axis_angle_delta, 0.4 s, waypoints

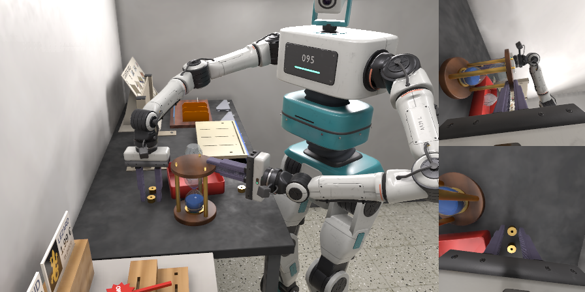R 602 -181 17, 0 1 -100, 80 -60 -1, 39. L 473 -26 162, 44 -90 0, 0 0 100, 10. Base. Camera 977 748 645, -51 -75 -42, -83 56 0

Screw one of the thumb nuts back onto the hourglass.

right position: 0.1 0.0 0.0; rotation: 0.03 -0.86 -0.52 0.1; gripper: 0.1
left position: 0.0 0.0 0.1; rotation: -0.51 -0.86 0.02 0.1; gripper: 0.1
base: 0.0 0.0 0.0
